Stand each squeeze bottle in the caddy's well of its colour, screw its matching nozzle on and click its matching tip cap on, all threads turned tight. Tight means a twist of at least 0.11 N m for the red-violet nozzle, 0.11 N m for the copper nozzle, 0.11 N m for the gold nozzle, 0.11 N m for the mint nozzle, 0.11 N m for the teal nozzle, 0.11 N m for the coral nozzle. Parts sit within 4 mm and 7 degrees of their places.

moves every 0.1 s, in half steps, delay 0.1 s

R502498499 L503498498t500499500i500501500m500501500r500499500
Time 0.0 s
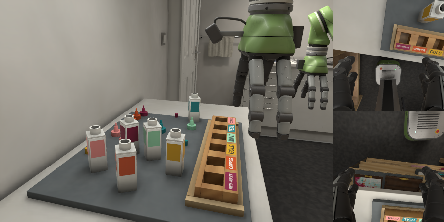C519 R623555450500600500489500401126t518426647i518574647m482574647r482426647e670517393 L538533342500600500511500599126t518574647i518426647m482426647r482574647e607486310

R496496498501500502500t500506500i500494500m500494500r500506500 L500500490501494502500t500494500i500506500m500506500r500494500
R486494498502500503500t500512500i500489500m500489500r500511500 L498502477500484503500t500488500i500512500m500512500r500488500
R468488496503498508500t500511500i500489500m500489500r500511500 L495504455500464507500t500488500i500512500m500512500r500488500
R448482495505496511500t500509499i500489499m500489499r500511499 L491506428499440513500t500491500i500511500m500511500r500489500
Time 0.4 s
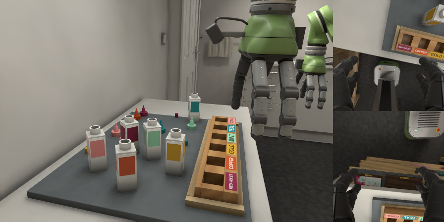C519 R620554450498600501490501401111t518437647i518564647m482564647r482436647e669518394 L537534338498600500498500600110t518563647i518437647m482437647r482563647e608489308

R430478495506496513500t500506500i500489500m500489500r500511500 L489510405500420514500t500494500i500511500m500511500r500489500
R421474495508496514500t500505500i500489500m500489500r500511500 L488510390503408515500t500495500i500511500m500511500r500489500
R418472492508496514500t500506500i500488500m500488500r500512500 L491510384506400515500t500495500i500511500m500511500r500489500
R420472491506494513500t500507500i500489500m500489500r500511500e465494513 L494510384509400516500t500494500i500511500m500511500r500489500
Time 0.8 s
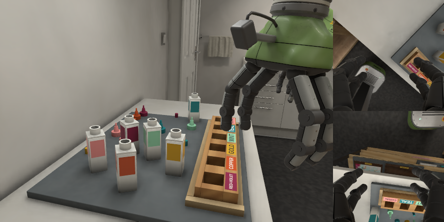C519 R605550450490599505492504400094t518443647i518553647m482553647r482447647e664519397 L534536320489599498446496584093t518556647i518448647m482448647r482552647e611497301

R421474490505494511500t500508500i500489500m500489500r500511500e462490512 L498508384512400514500t500492500i500511500m500511500r500489500e508528473
R426476489507496510500t500508500i500495500m500495500r500505500 L501506384515400514500t500492500i500504500m500504500r500496500
R429476487507496510500t500508500i500495500m500495500r500505500 L504506384516398513500t500491500i500505500m500505500r500495500
R432478484504494509500t500509500 L507508385518398512500t500491500
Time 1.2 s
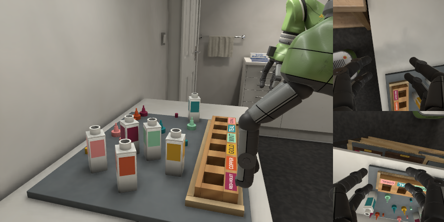C519 R589545448483598509495509400073t518453647i518542647m482542647r482458647e655518400 L533537296480598496405482526074t518548647i518458647m482458647r482542647e615506290

R434480486505494507500t500501500i500494499m500494499r500506499 L508506387520400511500t500500499i500506499m500506499r500494499
R435482485503496505500t500512499i500477496m500477496r500523496 L512508389521400509500t500488499i500523496m500523496r500477496
R438484482502496503500t500503500i500499500m500499500r500501500 L513506390522400507500t500497500i500501500m500501500r500499500
R442488480502496503500t500512499i500490499m500490499r500510499 L516504391522400507500t500488499i500510499m500510499r500490499
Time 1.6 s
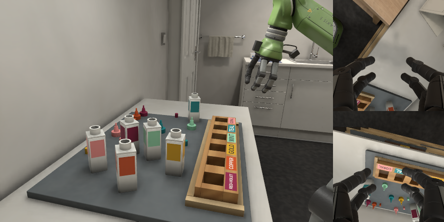C519 R574542445479597511498511401051t518462646i518529645m482529645r482471645e647516401 L535539272476597495415477453052t518539646i518471645m482471645r482530645e618514279

R446490482502496503500t500498501i500511502m500511502r500489502 L518502397522408507500t500502500i500489501m500489501r500511501
R452492485501496502500t500497500i500508501m500508501 L517502407519416506500t500503500i500492501m500492501r500508501
R466494487501496502500r500491501 L513500429515436504500i500491501m500491501r500509501
R480496492 L509500454510458503500
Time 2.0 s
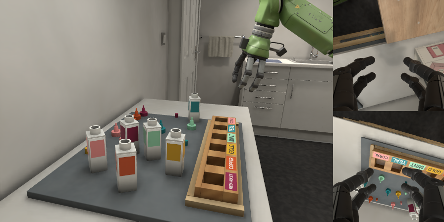C519 R562540441478597511502512401059t518462647i518537647m482537647r482463647e637513402 L538540250476597494466486407060t518538646i518463647m482463647r482538647e618518268

R490496497 L507498478504478502500
hold
L503498500500498500500
R503500500
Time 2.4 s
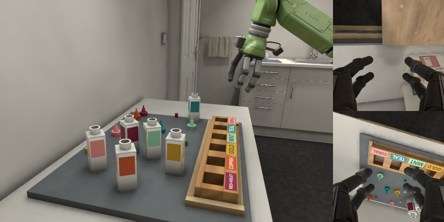C519 R560540441478597511502512401061t518461647i518539647m482539647r482462647e636513402 L539540247476597494476488404061t518539646i518462647m482462647r482539647e618519267

hold
B502498499
B508494498
B517489495
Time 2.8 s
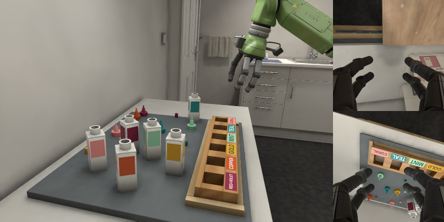C519 R560539441478597512502512401061t518461647i518539647m482539647r482461647e636513402 L538540247476597494476488404062t518539646i518461647m482462647r482539647e618519267

B526483493
B534477490
B540472489
B545469487
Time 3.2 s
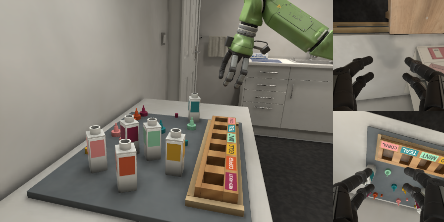C519 R552539453478597512500513401062t518461647i518539647m482539647r482461647e629513411 L526540260475597495473488404062t518539646i518461647m482462647r482539647e608519277

B549466486
B552464485
B553464485
B552464485
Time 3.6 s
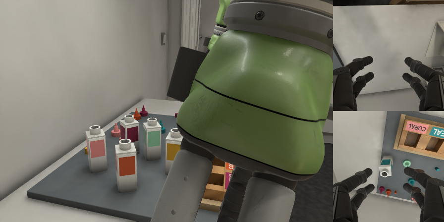C519 R537540479478597513495512401062t518461647i518539647m482539647r482461647e610513435 L501540288475597496469488406062t518539646i518461647m482462647r482539647e582519302

B551465485
L504498499 B547467486
B543471487
Le489506499 B537475489
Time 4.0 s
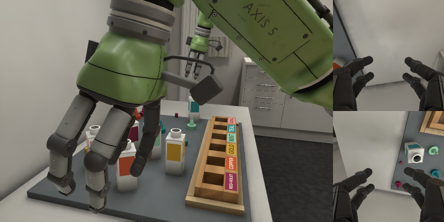C519 R525540500479597514491512401062t518461647i518539647m482539647r482461647e599513450 L483540310475597496466488407062t518539646i518461647m482461647r482539647e567519318

B530479491
B522485494
B514491496
hold
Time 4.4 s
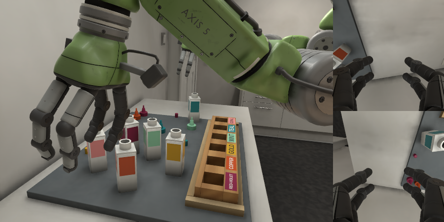C519 R519540513479597514489512401062t518461647i518539647m482539647r482461647e591513464 L472540324475597497463488408062t518539646i518461647m482461647r482539647e555519332

hold
hold
hold
hold
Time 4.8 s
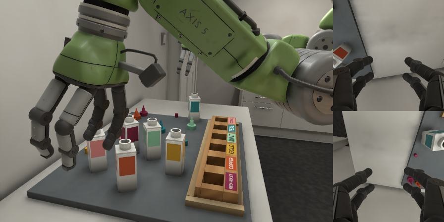C519 R520539513479597515489512401062t518461647i518539647m482539647r482461647e590513465 L472540323475597497463488408062t518539646i518461647m482461647r482539647e553519333

hold
hold
hold
hold
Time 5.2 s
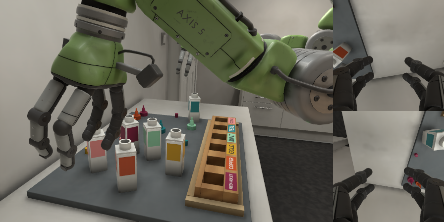C519 R519540514479597514489512401062t518461647i518539647m482539647r482461647e589513465 L471540325475597497463488408062t518539646i518461647m482461647r482539647e553519333

L504496499
L504486504501492501500
L505476517503484500500
L514476547506472500500
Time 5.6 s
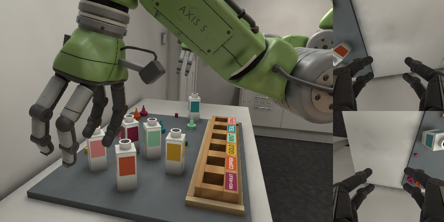C519 R519540513479597514489512401062t518461647i518539647m482539647r482461647e589513465 L472538325475597497467488406062t518539646i518461647m482461647r482539647e553519334

L523482580507464502500
L530500606508458503500
L534518619510458502500
L533536620508458500500
